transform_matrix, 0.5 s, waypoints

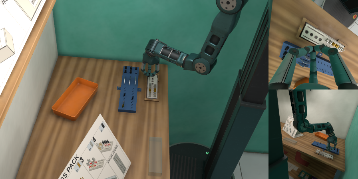R 371 -179 73, 0 0 -100, -13 99 0, 5, tips 0 -10 152, 11 6 152, -9 5 152. Base. Camera 266 1198 1292, 9 -71 -70, -98 -19 6
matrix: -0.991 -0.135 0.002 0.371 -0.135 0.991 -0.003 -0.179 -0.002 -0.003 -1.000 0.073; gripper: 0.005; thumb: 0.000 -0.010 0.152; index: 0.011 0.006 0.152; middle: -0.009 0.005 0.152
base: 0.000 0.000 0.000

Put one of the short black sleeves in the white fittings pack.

matrix: -0.991 -0.135 -0.002 0.344 -0.135 0.991 0.000 -0.166 0.002 0.000 -1.000 0.040; gripper: 0.000; thumb: 0.000 -0.004 0.149; index: 0.002 0.001 0.148; middle: -0.001 0.000 0.147
